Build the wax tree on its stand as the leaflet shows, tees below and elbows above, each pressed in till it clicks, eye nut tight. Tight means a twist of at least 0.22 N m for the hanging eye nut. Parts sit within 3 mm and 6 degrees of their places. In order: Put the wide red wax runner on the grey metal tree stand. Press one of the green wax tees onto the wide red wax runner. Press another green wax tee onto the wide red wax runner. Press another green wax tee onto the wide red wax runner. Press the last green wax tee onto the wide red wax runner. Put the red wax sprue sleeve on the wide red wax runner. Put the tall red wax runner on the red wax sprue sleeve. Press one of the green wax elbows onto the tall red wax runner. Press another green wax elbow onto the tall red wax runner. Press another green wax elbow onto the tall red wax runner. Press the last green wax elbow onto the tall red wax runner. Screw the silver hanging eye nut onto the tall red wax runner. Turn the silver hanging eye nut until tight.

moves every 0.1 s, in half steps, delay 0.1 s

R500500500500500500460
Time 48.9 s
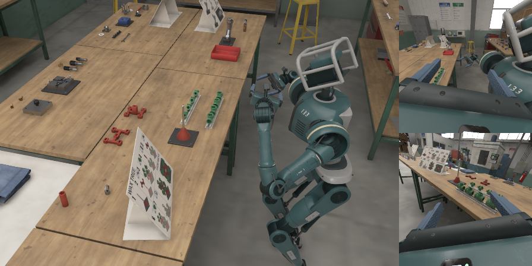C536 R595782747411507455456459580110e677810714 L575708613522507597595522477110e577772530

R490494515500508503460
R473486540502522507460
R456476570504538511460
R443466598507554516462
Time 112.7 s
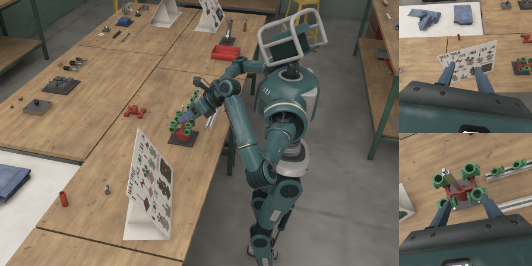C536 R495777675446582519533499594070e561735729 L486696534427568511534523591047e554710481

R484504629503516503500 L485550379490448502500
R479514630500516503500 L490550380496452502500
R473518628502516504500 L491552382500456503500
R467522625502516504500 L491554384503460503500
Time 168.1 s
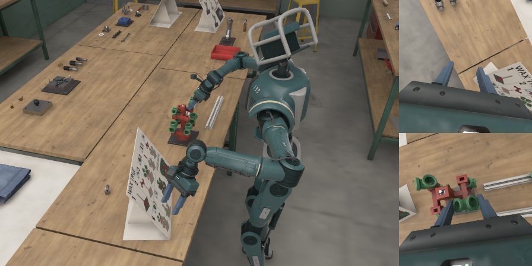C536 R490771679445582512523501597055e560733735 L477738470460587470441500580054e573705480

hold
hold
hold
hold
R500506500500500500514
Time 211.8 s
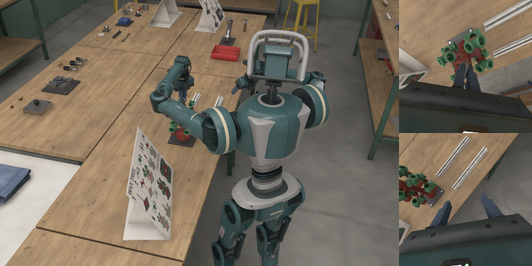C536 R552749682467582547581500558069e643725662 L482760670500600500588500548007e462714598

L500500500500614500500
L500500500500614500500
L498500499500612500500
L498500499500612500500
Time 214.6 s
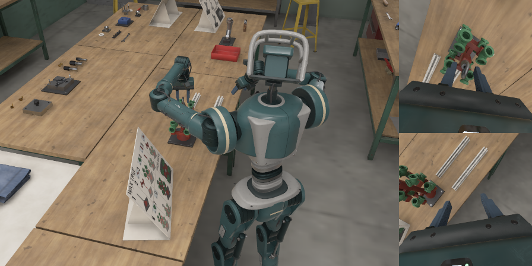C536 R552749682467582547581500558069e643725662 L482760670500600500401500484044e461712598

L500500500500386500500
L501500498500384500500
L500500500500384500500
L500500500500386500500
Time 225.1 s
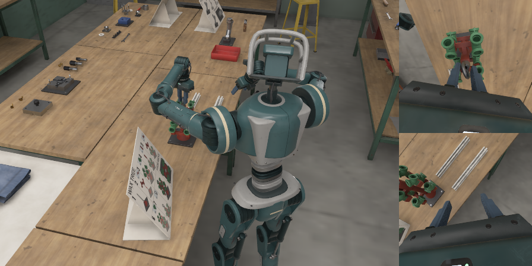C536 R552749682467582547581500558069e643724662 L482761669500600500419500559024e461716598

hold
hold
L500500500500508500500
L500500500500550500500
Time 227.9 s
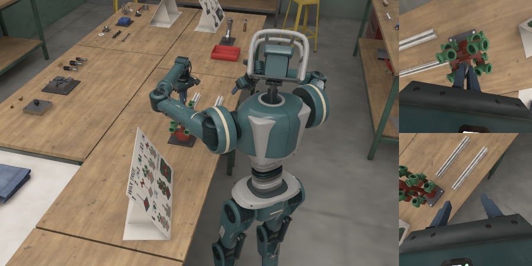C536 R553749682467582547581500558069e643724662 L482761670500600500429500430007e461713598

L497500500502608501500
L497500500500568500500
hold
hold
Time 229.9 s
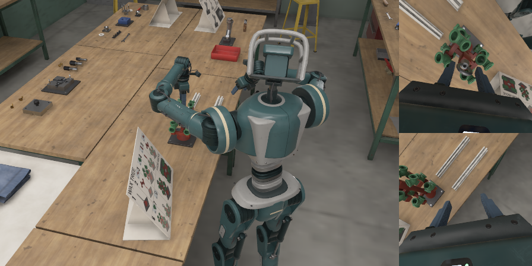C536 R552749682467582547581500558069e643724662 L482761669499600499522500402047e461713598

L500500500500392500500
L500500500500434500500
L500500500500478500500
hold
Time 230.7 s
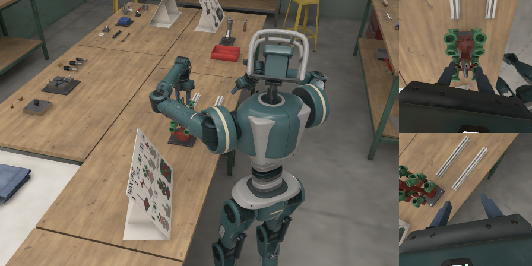C536 R552749682467582547581500558069e643724662 L482761669500600499588500452044e461714598

L500500500500500500465
hold
hold
hold
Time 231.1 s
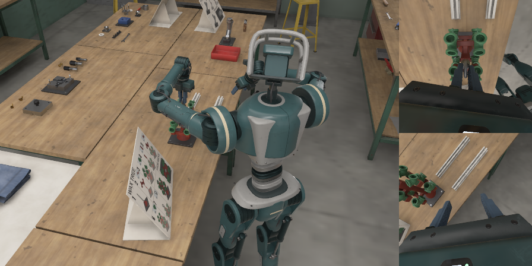C536 R552749682467582547581500558069e643724662 L482761670500600499588500452008e461714598

hold
L501500498500508500500
L501500498500548500500
L501500498500588500500
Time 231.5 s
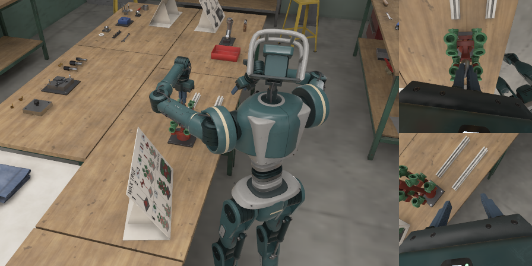C536 R552749682467582547581500558069e643724662 L482761670500600499587500450007e461714598

L501500498500608500500
L501500498500612500500
L503500497500612500500
L503500497500614500500
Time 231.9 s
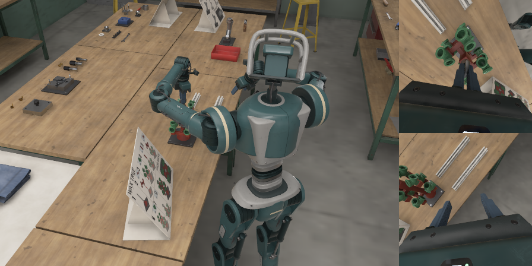C536 R552749682467582547581500558069e643724662 L481761670499600500531500405007e461713598

L503500497500614500500
L503500497500612500500
L504500495500612500500
L502500494500608500500
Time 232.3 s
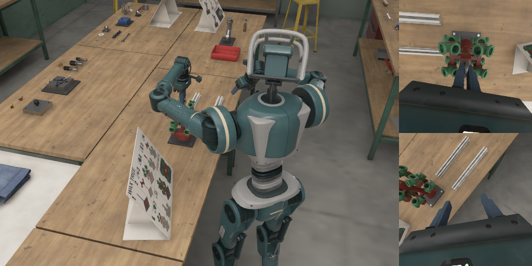C536 R552749682467582547581500558069e643724662 L482761670500600500449500414007e461713598

L502500494500590500500
L502500494499568502500
L501500493499552502500
L501500493500544500500
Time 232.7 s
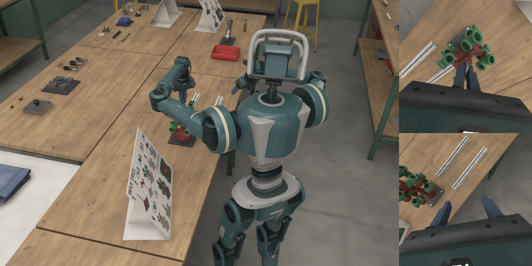C536 R552749682467582547581500558069e643724662 L482761670499600500407499463007e461712598

L501500493500542500500
L501500493498540499500
L501500493498528499500
hold
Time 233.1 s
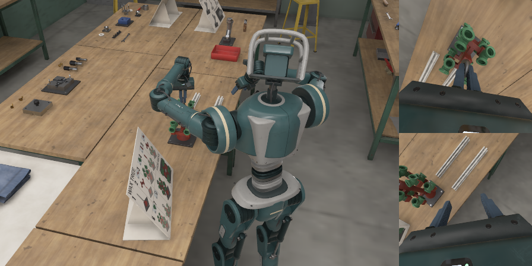C536 R553749682467582547581500558069e643724662 L482761670499600500400499490007e461712598

hold
L501500496500504500532
L500500497500500500500
L500500500
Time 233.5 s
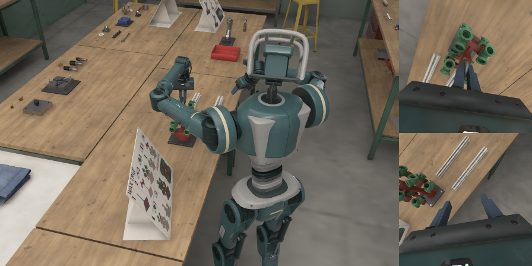C536 R552749682467582547581500558069e643724662 L482761670499600500400499494011e461712598

L499500502
hold
L500496500
L500478500
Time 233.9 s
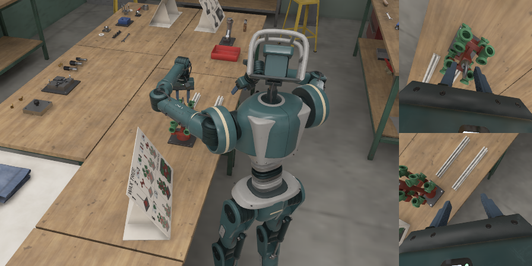C536 R552749682467582547581500558069e643724662 L482761670499600500400499493040e461712598

L498458499
L494440492
L487432479
L467436452
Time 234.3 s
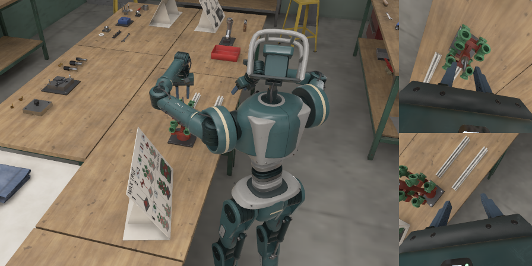C536 R553749682467582547581500558069e643724662 L481753669499600500400499494040e461708598

L446450424
L434468410500500500500
L437478410
L450488428
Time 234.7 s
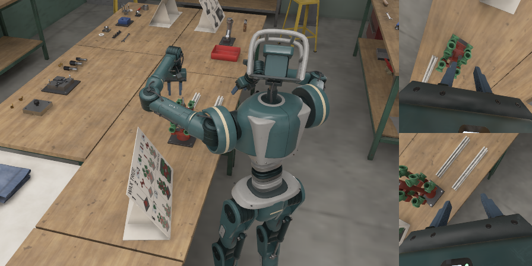C536 R552749682467582547581500558069e643724662 L471741655499600501400499494040e451705585

L465494451
L483500476
hold
hold
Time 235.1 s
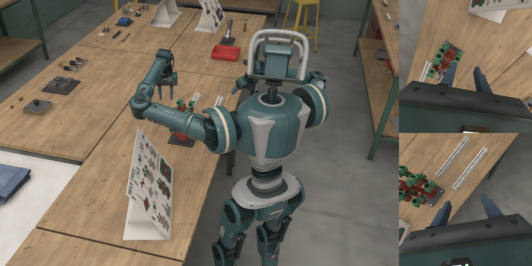C536 R552749682467582547581500558069e643724662 L463740644499600500400499494040e444705574

hold
L500500500
hold
hold
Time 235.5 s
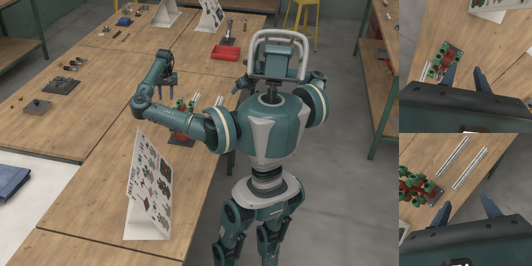C536 R552749682467582547581500558069e643724662 L463740644499600500400499494040e444705574

hold
hold
hold
hold
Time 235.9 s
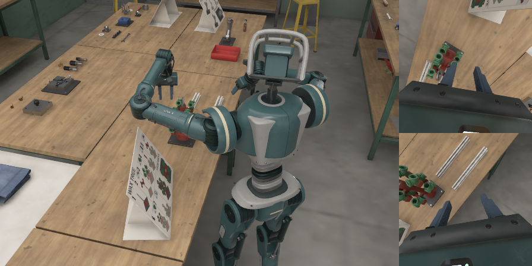C536 R552749682467582547581500558069e643724662 L463740644499600500400499494040e444705574

hold
hold
hold
hold
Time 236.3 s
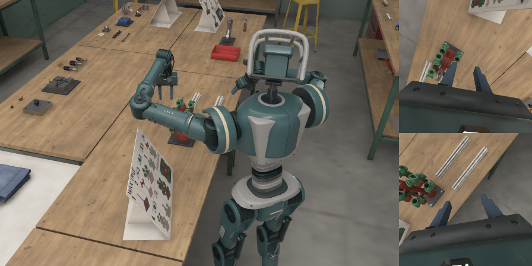C536 R552749682467582547581500558069e643724662 L463740644499600500400499494040e444705574

done
